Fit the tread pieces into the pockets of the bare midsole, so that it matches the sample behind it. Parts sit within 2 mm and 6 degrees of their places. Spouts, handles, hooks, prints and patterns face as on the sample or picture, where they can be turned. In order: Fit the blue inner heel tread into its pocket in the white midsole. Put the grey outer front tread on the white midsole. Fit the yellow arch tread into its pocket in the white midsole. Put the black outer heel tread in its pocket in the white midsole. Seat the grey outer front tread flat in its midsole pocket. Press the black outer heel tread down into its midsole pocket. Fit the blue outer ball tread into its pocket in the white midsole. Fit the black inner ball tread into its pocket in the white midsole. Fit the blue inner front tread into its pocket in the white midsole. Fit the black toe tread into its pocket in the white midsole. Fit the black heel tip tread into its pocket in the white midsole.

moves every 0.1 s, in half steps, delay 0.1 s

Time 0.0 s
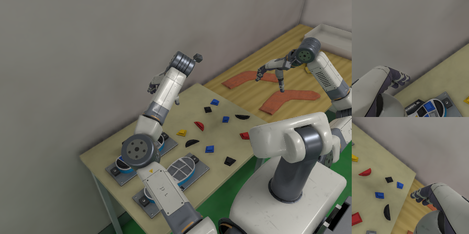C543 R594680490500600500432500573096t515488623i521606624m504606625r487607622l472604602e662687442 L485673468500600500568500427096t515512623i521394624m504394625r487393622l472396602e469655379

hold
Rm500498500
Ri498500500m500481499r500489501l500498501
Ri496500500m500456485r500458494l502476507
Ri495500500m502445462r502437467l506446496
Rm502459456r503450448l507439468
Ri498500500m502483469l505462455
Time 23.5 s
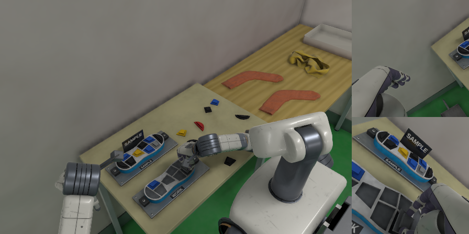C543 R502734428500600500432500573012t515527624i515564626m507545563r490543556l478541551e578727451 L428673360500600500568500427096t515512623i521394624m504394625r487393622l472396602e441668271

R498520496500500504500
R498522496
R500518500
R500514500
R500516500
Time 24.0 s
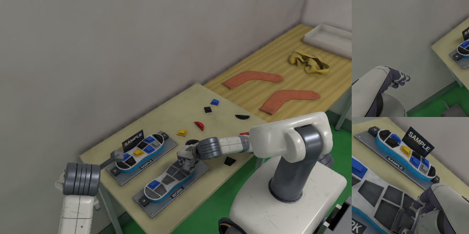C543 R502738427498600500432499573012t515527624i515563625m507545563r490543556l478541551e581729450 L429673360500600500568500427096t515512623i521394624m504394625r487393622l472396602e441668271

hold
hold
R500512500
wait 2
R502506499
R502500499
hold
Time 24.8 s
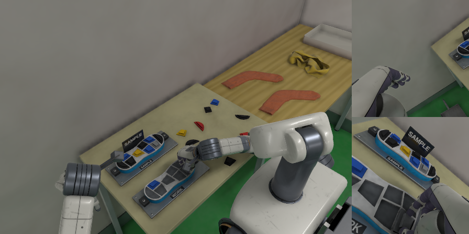C543 R502738427498600500432498573012t515528624i515564625m507545563r490543556l478541551e581729450 L429673359500600500568500427096t515512623i521394624m504394625r487393622l472396602e441668271

R502504499500498500500
R502508499
R502512499
hold
hold
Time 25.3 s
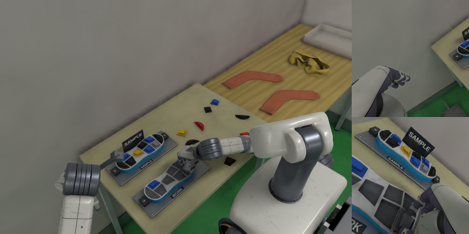C543 R502738427497600500431498573011t515528624i515564625m507545563r490543556l478541551e582729450 L429673359500600500568500427096t515512623i521394624m504394625r487393622l472396602e441668271

R501506502
R503500501
hold
R503504501
R503508501
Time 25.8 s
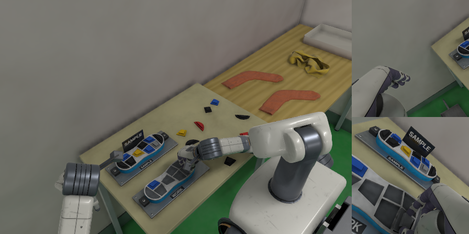C543 R502738427498600500431498572011t515528624i515564625m507545563r490543556l478541551e582729450 L428673359500600500568500427096t515512623i521394624m504394625r487393622l472396602e441668271

R503512501
hold
hold
R501506502e498496505
R501498502e495492507
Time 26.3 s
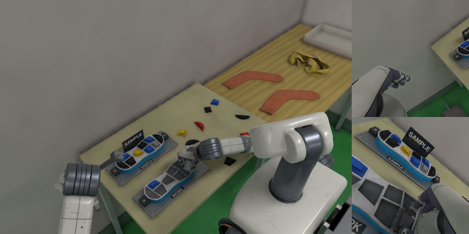C543 R502738427497600500431498572011t515528624i515564626m507545563r490543556l478541551e582729450 L429673359500600500568500427096t515512623i521394624m504394625r487393622l472396602e441669271

R501488502
R502478499
R502476499
R500482500
R498492501
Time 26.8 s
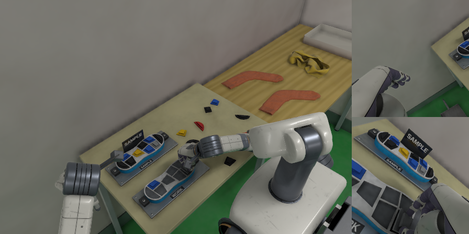C543 R502734427498600500431498572011t515528624i515564625m507545563r490543556l478541551e580727452 L429673359500600500568500427096t515512623i521394624m504394625r487393622l472396602e441669271

hold
hold
hold
R499510498500502500500
R498518496
R498522496500502500500
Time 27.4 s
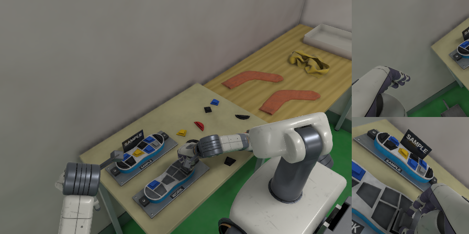C543 R502735427498600500432499573011t515528624i515564625m507545563r490543556l478541551e580728451 L428673360500600500568500427096t515512623i521394624m504394625r487393622l472396602e441669271

R498516501500502500500
R498516501
R500516500
R502514499
hold
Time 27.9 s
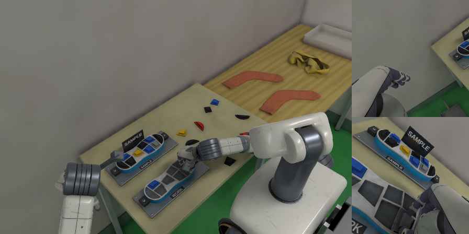C543 R502738427497600500432498574011t515528624i515564625m507545563r490543556l478541551e581729450 L429673359500600500568500427096t515512623i521394624m504394625r487393622l472396602e441669271

hold
R503506501
R504500503499498498500
hold
R503504501
R503508501
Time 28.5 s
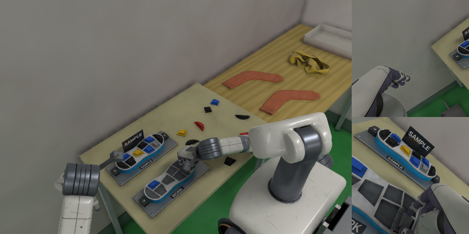C543 R502738427498600500432498573011t516528624i515564625m507545563r490543556l478541551e581729451 L428673359500600500568500427096t515512623i521394624m504394625r487393622l472396602e441669271

R503512501
hold
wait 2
R503506501
R505500502499498498500
hold
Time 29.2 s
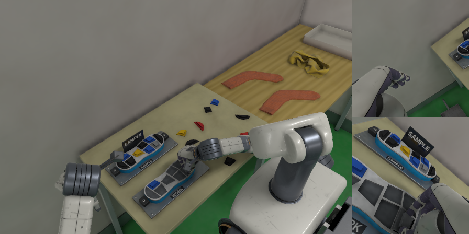C543 R502738427497600500432498573011t516528624i515564625m507545563r490543556l478541551e581729451 L428673359500600500568500427096t515512623i521394624m504394625r487393622l472396602e441669271

R504504503
R503508501
R503512501
hold
R503512501
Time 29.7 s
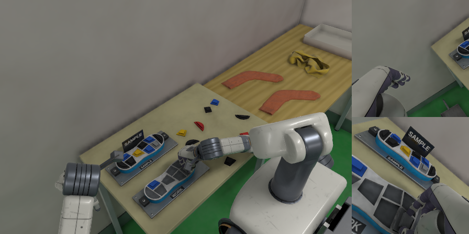C543 R502738427497600500431498572011t516528624i515564625m507545563r490543556l478541551e582729451 L429673359500600500568500427096t515512623i521394624m504394625r487393622l472396602e441669271

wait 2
R503506501
R503498501
R503488501
R503478501
R502476499
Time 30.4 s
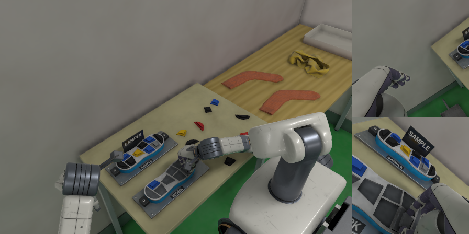C543 R503737427498600500431499573011t516528624i515563625m507545563r490543556l478541551e581728451 L428673360500600500568500427096t515512623i521394624m504394625r487393622l472396602e441669271

R501482497
hold
R498498501
hold
hold
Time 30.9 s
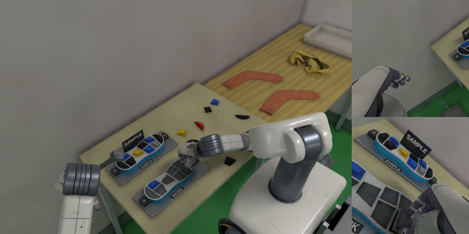C543 R503734427498600500431499572011t516528624i515563625m507545563r490543556l478541551e580727451 L428673360500600500568500427096t515512623i521394624m504394625r487393622l472396602e441669271

hold
R497510499500502500500
R496518497500504500500
R496522497500504500500
R497518499
R500516500
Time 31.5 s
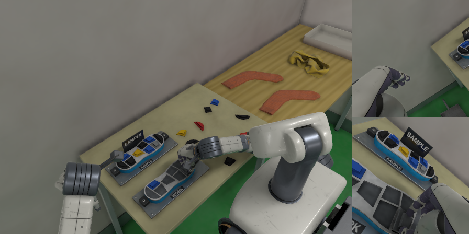C543 R502737427498600500433499574011t516528624i515563625m507545563r490543556l478541551e580729450 L428673360500600500568500427096t515512623i521394624m504394625r487393622l472396602e441669271

R500516500
hold
hold
R500514500
hold
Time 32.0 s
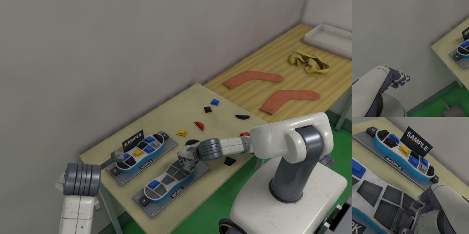C543 R502738427496600501433497574011t515527624i515562625m507545563r490543556l478541551e581729450 L429673359500600500568500427096t515512623i521394624m504394625r487393622l472396602e441669271

hold
R502506499e502496504
R503500501
hold
R503504501499502498500
R503508501
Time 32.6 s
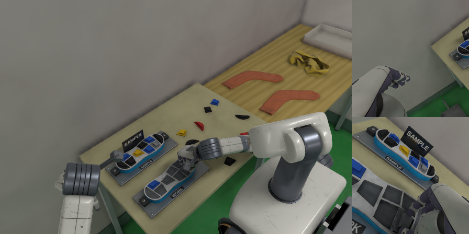C543 R502737427497600500433498574011t516528624i515562625m507545563r490543556l478541551e581728451 L428673360500600500568500427096t515512623i521394624m504394625r487393622l472396602e441669271

R503514501
hold
hold
hold
R502518499
R502522499
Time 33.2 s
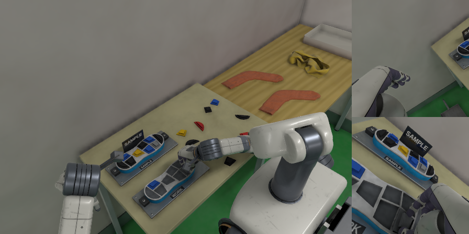C543 R502738427496600501434497575011t516527624i515562625m507545563r490543556l478541551e581729450 L429673359500600500568500427096t515512623i521394624m504394625r487393622l472396602e441669271

hold
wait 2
R503510501
R502498499499498494500
R500492500504500489500e475482508
R500488500509502487500e465456524
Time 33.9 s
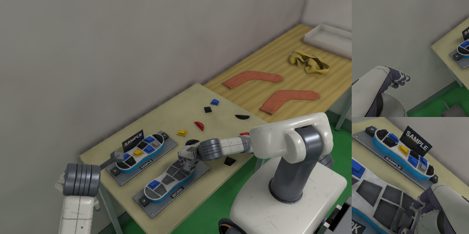C543 R502737427498600501433498574011t516528624i515563625m507545563r490543556l478541551e579728451 L428673359500600500568500427096t515512623i521394624m504394625r487393622l472396602e441669271

R500488500509502491500e472456525
Re488476513
hold
hold
hold
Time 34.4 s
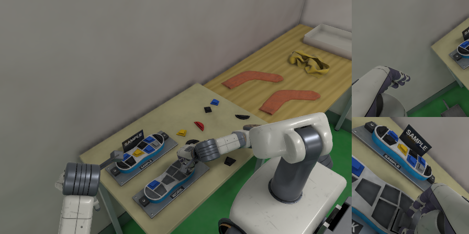C543 R502736427503600506434498575011t515528624i515563625m507545563r490543556l478541551e576722454 L429673360500600500568500427096t515512623i521394624m504394625r487393622l472396602e441669271

R500504500502500499500
R500506500
R500508500502498499500
R498510501
R500514500
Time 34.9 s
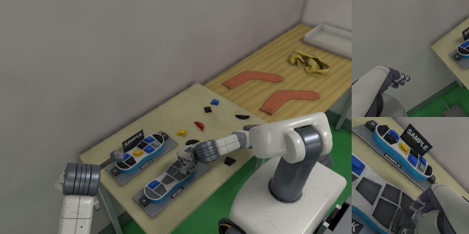C543 R502737428504600507433498574011t515528624i515563625m507545563r490543556l478541551e577722454 L428673360500600500568500427096t515512623i521394624m504394625r487393622l472396602e441669271

R500514500
R500512500
hold
hold
R500504500t501509498i502490498
R500498500500500500500t500503499i500497499
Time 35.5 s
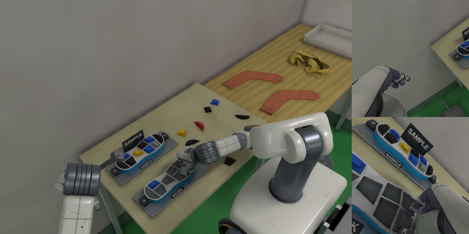C543 R502738428503600507433497574011t515528624i515562625m507545563r490543556l478541551e577723454 L429673359500600500568500427096t515512623i521394624m504394625r487393622l472396602e441669271

R499488503499500503500t500499500i500501500
R496478506497500508500t500497500i500503500
R487480518496500511500t500497500i500504500
R476494528496500511500
R479506524t500499500i500503500m500499505r500499502l500499503
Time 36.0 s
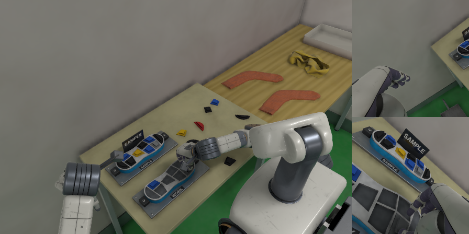C543 R500735430498600505433495574019t515521625i515567625m507545563r490543556l478541551e578722455 L429673359500600500568500427096t515512623i521394624m504394625r487393622l472396602e441669271

R490512512499500503500i500502500m500499506l500499504
R497518504t501508499
R497520504t501511499r500500502l501499502
R497516504t502513498
R497516504t502515498r500500502
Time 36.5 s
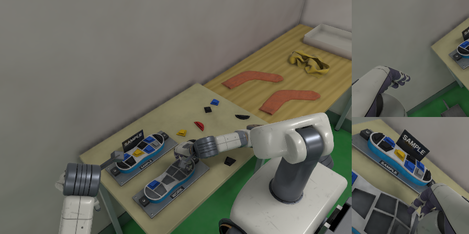C543 R499736431496600504433495574026t514515625i515569625m507544569r490542559l478540555e580723455 L429673359500600500568500427096t515512623i521394624m504394625r487393622l472396602e441669271

Rt503516498
Rt503517498r500499501
Rt503518498r500499501
R497506508t504515498i500505500m500500502r500500502l500500502
R496490511503502501500r500500502
R495476525501510502500m499500504r500500502e493484508
R496470545501522502500t502516497m499500504r500500502l500500502e492480511
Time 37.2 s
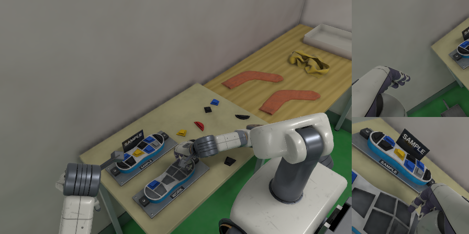C543 R499734432497600503435496576027t516516625i515573625m507543571r490541563l478539557e578722455 L429673359500600500568500427096t515512623i521394624m504394625r487393622l472396602e441669271

R498478572501536502500r500500502e496482511
R500494603500552500500t500518497r500500502e500486509
R501504623499562498500t499508498l501500501e502474517
R505500630499568498500t498493501r500499501e500446531
R506504633497572499500t498488502r500499501e499438534
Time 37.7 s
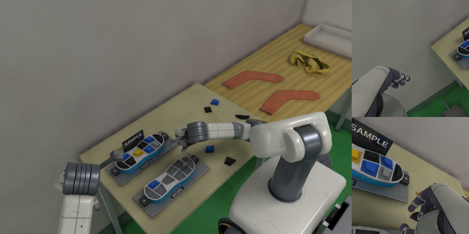C543 R499732457499600503474497596013t516531622i515574625m506543574r490541565l479539559e578715459 L428673360500600500568500427096t515512623i521394624m504394625r487393622l472396602e441669271

R506514633497570499500t499489502e490454521
R504530628497566499500e485480505
R504542610498556501500e478496496
R503544581498544501500t500499500
R502536553500530500500
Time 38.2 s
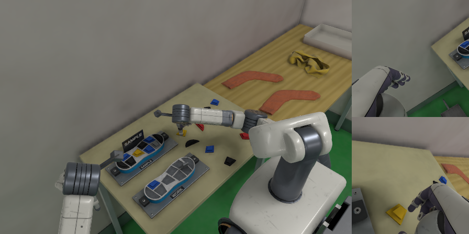C543 R500739486500600500526500597024t515520624i515574625m506543574r490540566l479539560e575709461 L428673360500600500568500427096t515512623i521394624m504394625r487393622l472396602e441669271

R501526529500516500500
hold
hold
hold
hold
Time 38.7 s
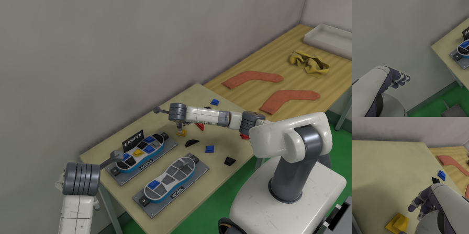C543 R500742490500600500533500595024t515520624i515574625m506543574r490540566l479539560e573710460 L428673360500600500568500427096t515512623i521394624m504394625r487393622l472396602e441669271

R500512500t500505500i500496500
R500524500
R500526500i500496500
R500520500t500503500i500496500
R500512500t500503500i500496500
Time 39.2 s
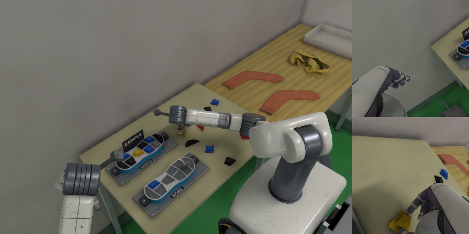C543 R500746490500600500532500595017t515525624i516570625m506543574r490540566l479539560e574711460 L428673360500600500568500427096t515512623i521394624m504394625r487393622l472396602e441669271

Rt500503500i500496500
Rt500504500i500496500
Ri500495500
Rt500504500i500495500
Rt500499500i500494500
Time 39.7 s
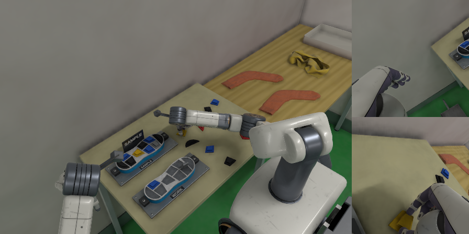C543 R500746490500600500532500595012t515527625i516565626m506543574r490540566l479539560e574712460 L429673359500600500568500427096t515512623i521394624m504394625r487393622l472396602e441669271

R500504500t500502499i500497499
Rt500508498i500493498m500500499r500500499l500500499
Rt501514497i501489496m500500497r500500497l500500497
R498498496500496500500t501515496i502487496
R499488494500492500500m500500497r500500497l501500497
R497472486500484500500m500500497r500500497l501501498
R494454474500472500500t501513497m500500497l501501498
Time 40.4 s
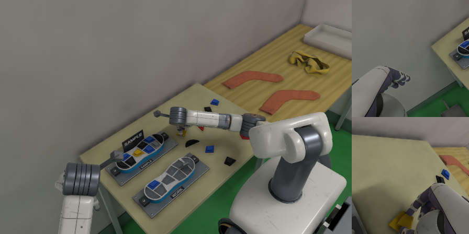C543 R500745489500600500529500596011t515528624i515565626m506544571r490540562l479539556e575711460 L428673360500600500568500427096t515512623i521394624m504394625r487393622l472396602e441669271

R489444456500454500500m500500497r500500497l500500498
R485446443500440500500e530478519
R485458434498430501500m500500497r500501497l500500498e536482518
R484476432498426501500e538490512
R483490430500424500500m500500497l500501498e536496509
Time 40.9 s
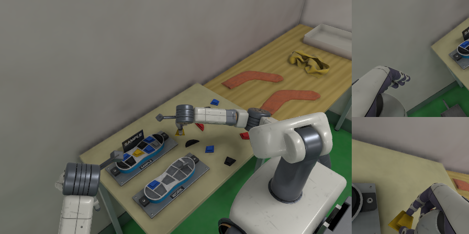C543 R497734476500600500483500599011t516528624i516565626m506544566r491541558l479540553e582707464 L428673359500600500568500427096t515512623i521394624m504394625r487393622l472396602e441669271

R483498430500424500500m500501497r499501498
R483500430498424501500
R482500428498424501500
R483500430498424501500r500502499l500501499
R483500430500424500500
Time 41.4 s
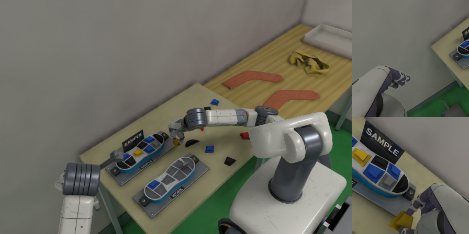C543 R492733458500600500426500567011t516529624i516565626m506545563r490542556l478541551e588707465 L428673360500600500568500427096t515512623i521394624m504394625r487393622l472396602e441669271

R483500430500424500500
R483500430498426501500e502492504
R484500432498426501500
R484500432498424501500
R481500431500424500500
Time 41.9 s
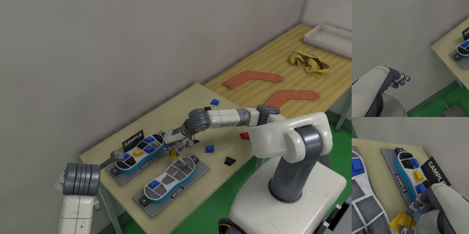C543 R488733441500600500400500507011t516529624i516565626m506545563r490543555l478542551e588706466 L428673360500600500568500427096t515512623i521394624m504394625r487393622l472396602e441669271

R481500431500424500500
R480500429500424500500
R483500430498424501500
R486502436500430500500
R486502446500440500500
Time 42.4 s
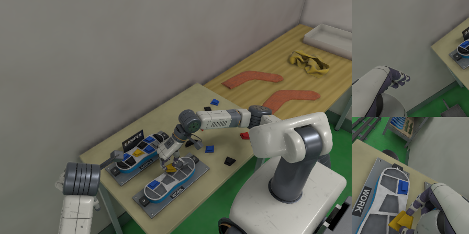C543 R484733423500600500417500444011t516529624i516565626m506545563r490543555l478542551e576706463 L428673360500600500568500427096t515512623i521394624m504394625r487393622l472396602e441669271

R489504456500452500500
R492504470500468500500
R497504486500484500500
R499502494498494501500
hold
